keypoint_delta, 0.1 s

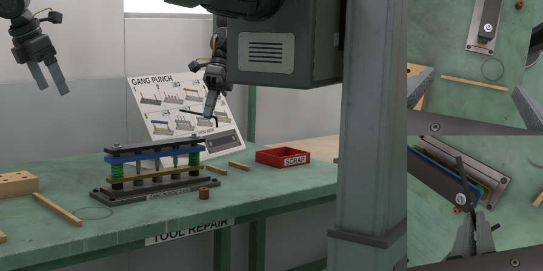R 14 246 1607, -25 89 -39, 22 44 87, 5. L -340 149 1352, 33 91 24, 59 0 -81, 110. Base. Camera 1293, 0 19 98, 100 -1 0

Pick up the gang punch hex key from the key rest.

R479507488478472472480474456 L500500500 B500500500
